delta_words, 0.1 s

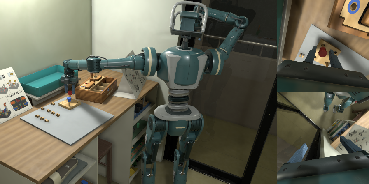R 431 397 1791, -1 100 0, -88 -1 -47, 110. L -426 781 1569, -1 100 0, 97 1 -24, 42. Base. Camera 869, 3 43 90, 100 -7 0

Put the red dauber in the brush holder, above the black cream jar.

R right 0 L down 6 tipaway 0
